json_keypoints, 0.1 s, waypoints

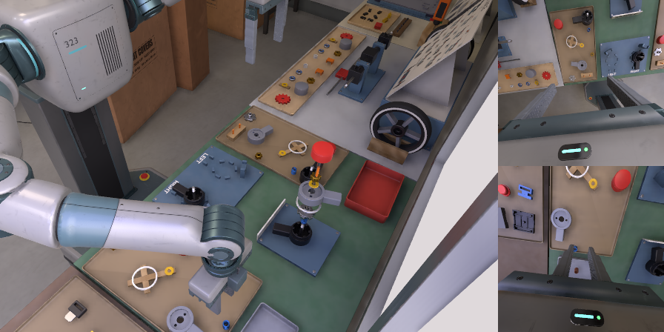R 747 -275 893, -2 0 -100, 0 100 0, 35. L 499 256 1134, 0 0 -100, 0 -100 0, 128. Base. Camera 941 -518 1642, -35 58 -74, 83 55 4
{"right": {"points": [749.3, -275.1, 1013.1, 747.0, -302.1, 893.0, 747.2, -247.0, 893.3]}, "left": {"points": [498.8, 256.2, 1254.0, 498.8, 182.2, 1134.1, 498.6, 330.2, 1134.0]}, "base": [0.0, 0.0, 0.000]}

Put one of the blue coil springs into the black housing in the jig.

{"right": {"points": [769.2, -291.4, 975.2, 768.0, -319.3, 855.2, 768.5, -264.1, 855.1]}, "left": {"points": [499.2, 256.5, 1254.3, 499.2, 182.4, 1134.3, 499.0, 330.4, 1134.2]}, "base": [-0.7, 0.0, 0.000]}
